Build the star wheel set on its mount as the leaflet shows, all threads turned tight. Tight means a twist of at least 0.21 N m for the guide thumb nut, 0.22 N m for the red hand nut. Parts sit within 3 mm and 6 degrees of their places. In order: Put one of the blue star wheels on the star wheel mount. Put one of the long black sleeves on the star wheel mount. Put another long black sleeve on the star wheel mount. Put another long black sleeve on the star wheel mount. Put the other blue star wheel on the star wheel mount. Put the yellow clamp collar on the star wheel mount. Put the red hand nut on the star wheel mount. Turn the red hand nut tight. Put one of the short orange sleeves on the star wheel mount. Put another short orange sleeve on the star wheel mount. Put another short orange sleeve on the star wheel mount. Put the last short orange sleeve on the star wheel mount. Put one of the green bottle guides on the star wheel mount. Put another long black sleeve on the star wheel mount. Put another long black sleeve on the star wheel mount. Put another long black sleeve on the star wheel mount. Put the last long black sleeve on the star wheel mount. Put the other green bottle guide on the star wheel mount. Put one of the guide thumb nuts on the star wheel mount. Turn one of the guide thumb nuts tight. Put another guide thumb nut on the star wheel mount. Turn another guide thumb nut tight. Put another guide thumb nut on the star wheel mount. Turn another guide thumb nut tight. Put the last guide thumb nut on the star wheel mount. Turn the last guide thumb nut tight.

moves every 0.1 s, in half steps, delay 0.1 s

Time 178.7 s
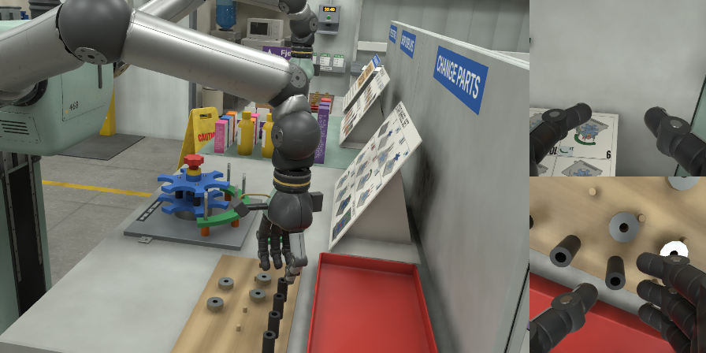C520 R515605432499600501463499593030t500475645i523523647m500523647r477523647e443510421 L527571587500600499516501599041t500530645i523398629m500472646r477400631e458488617

R499512498
R501524497
R501528497497500499500e512530500
R499526498t500501500i500498500m500498500r500498500e511532498
R497520499t500505500i500495500m500495500r500495500
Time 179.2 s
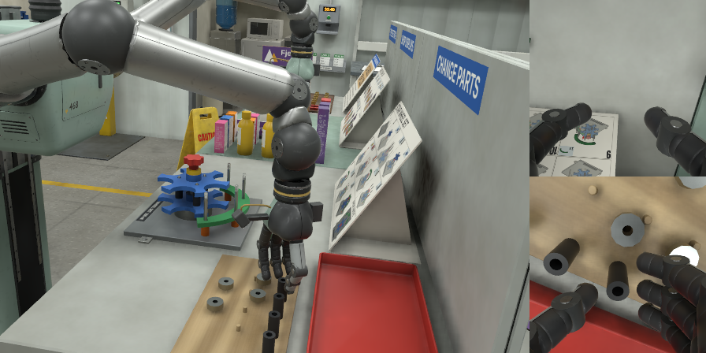C520 R515610431499600500463500593030t500475645i523523647m500523647r477523647e444514420 L527571587500600499516501599041t500530645i523398629m500472646r477400631e458488617

R496510500i500495500m500495500r500495500
R497502502t500505500i500495500m500495500r500495500
R498502501t500505500i500495500m500495500r500495500
Rt500505500i500496500r500496500
Rt500503499i500498499m500498499r500498499
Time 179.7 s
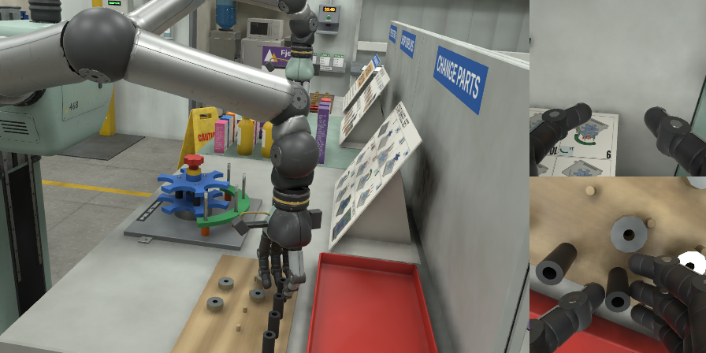C520 R515613431499600500463500593017t500481645i523516647m500516647r477516647e445517420 L527571587500600499516501599041t500530645i523398629m500472646r477400631e458488617

Rt500504499i500498499m500497499r500498499
Ri500498499m500496499r500498499
R496494500
R497474502500496500500
R493452507500490500500r500499500
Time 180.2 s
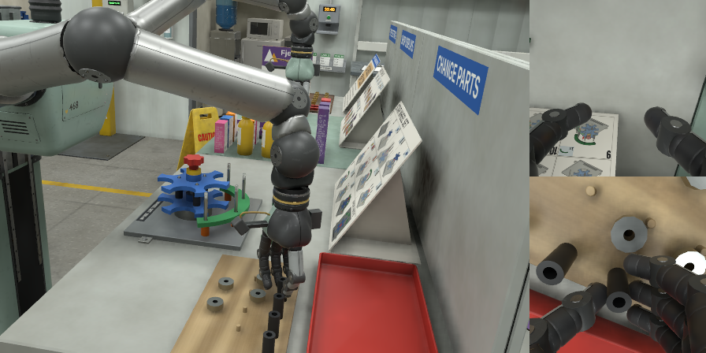C520 R515612431499600500463500593014t500484644i523513646m500515647r477513646e445516420 L527571587500600499516501599041t500530645i523398629m500472646r477400631e458488617

R477444528500472500500i500499500
R461446550502452499500
R450448567500440500500
R445452574500434500500e480454505
R444458577501434502500e483456511
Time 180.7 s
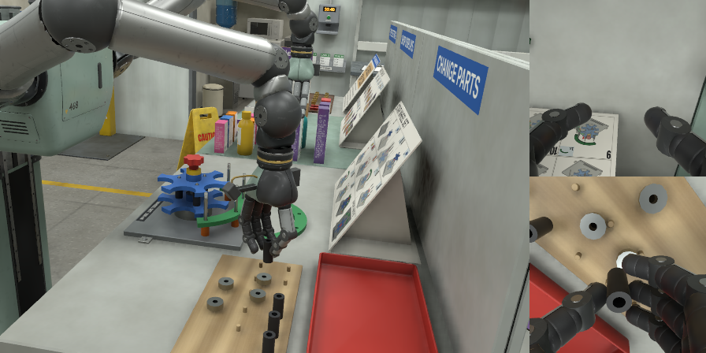C520 R507599443500600500431500572014t500484644i523512646m500515647r477513646e439506418 L527571587500600499516501599041t500530645i523398629m500472646r477400631e458488617

R442460581501432502500
R442462581501432502500
R439462580500432500500
R440464582500432500500
R441470579501434502500
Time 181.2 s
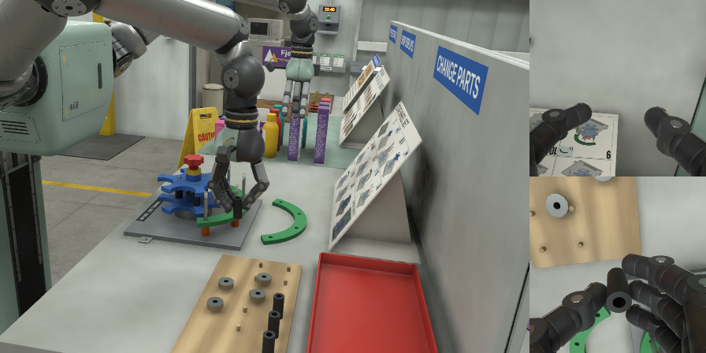C520 R491588465500600499401500515014t500484644i523512646m500515647r477513646e434495420 L527571587500600499516501599041t500530645i523398629m500472646r477400631e458488617

R443474575501438502500e496468528
R448478572501442502500
R454484562501452502500
R461494550500460500500
R472506534502470499500
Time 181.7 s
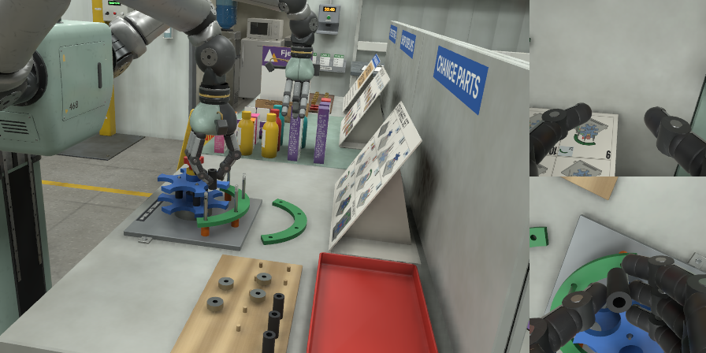C520 R478583484500600499407500463014t500484644i523512646m500515647r477513646e433487427 L527571587500600498516502599041t500530645i523398629m500472646r477400631e458488617

R484516519503480501500
R493514507
hold
R497500499500500500500
hold
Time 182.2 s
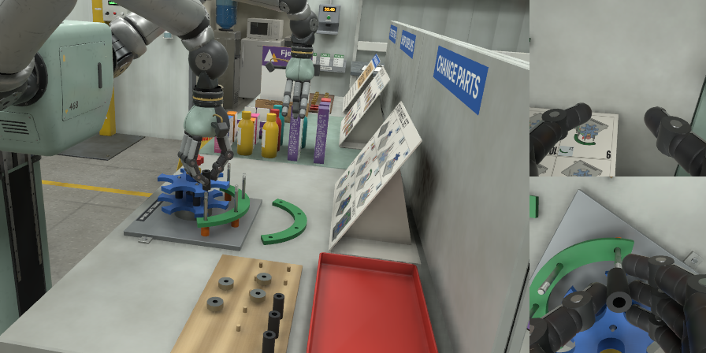C520 R475585488500600500413500451014t500484644i523512646m500515647r477513646e434488429 L527571587500600499516501599041t500530645i523398629m500472646r477400631e458488617

hold
R498502501498500504500
R500506500493500507500
R500508500
R498506501
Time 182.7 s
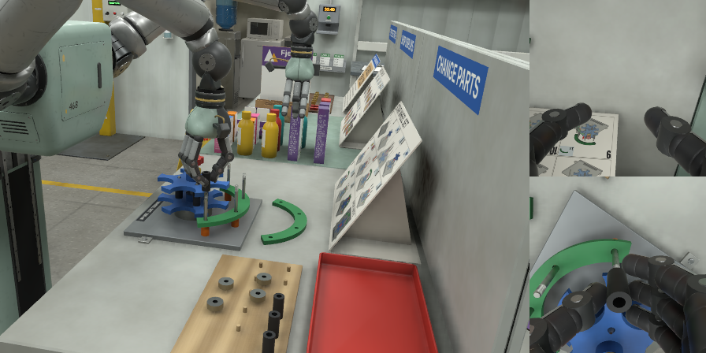C520 R475587488497600497413495451014t500484644i523512646m500515647r477513646e436487432 L527571587500600499516501599041t500530645i523398629m500472646r477400631e458488617

R497506499
R496508498
R496508498
R497506499
R500504500
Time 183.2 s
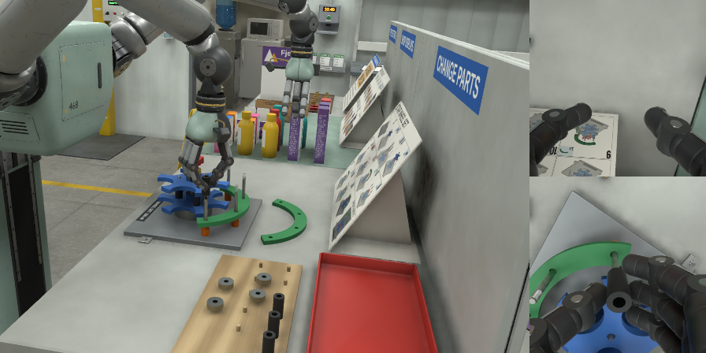C520 R475589488496600497413495451014t500484644i523512646m500515647r477513646e437488432 L527571587500600498516501599041t500530645i523398629m500472646r477400631e458488617

hold
R497498499
hold
hold
hold
hold
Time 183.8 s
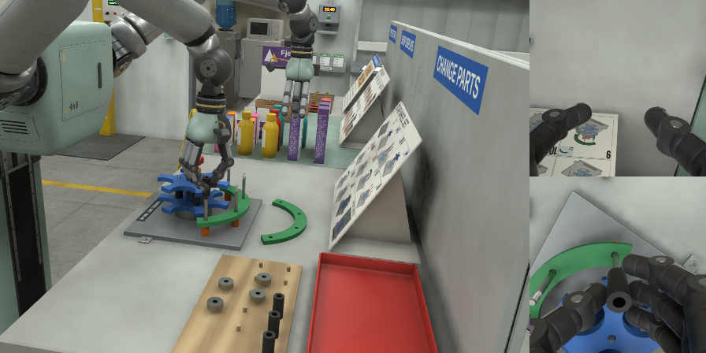C520 R475589488497600497413495451014t500484644i523512646m500515647r477513646e438489432 L527571587500600498516502599041t500530645i523398629m500472646r477400631e458488617

R498500497
hold
hold
R497498499
hold
R497502499t500505499i500498500m500494498r500498500
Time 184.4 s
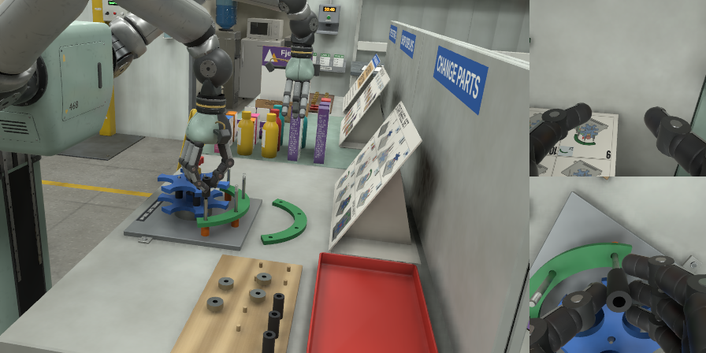C520 R475589488497600497413495451014t500484644i523512646m500515647r477513646e437489432 L527571587500600498516502599041t500530645i523398629m500472646r477400631e458488617

R497512499
R497526499m500493498
R497538499m500494498e516516507
R497544499t500502499
R497546499i500501500m500495498r500501500
